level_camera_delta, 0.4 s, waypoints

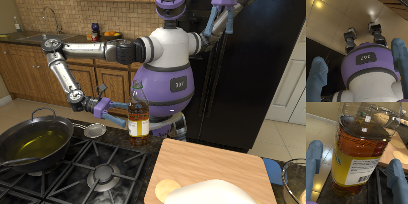R -91 404 575, 97 17 -20, -20 0 -98, 100. L 251 117 719, 0 100 0, -87 0 -49, 100. Camera 1446, 1 51 86, 100 -2 0

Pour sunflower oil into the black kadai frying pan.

R544514490500500500500 L500500500
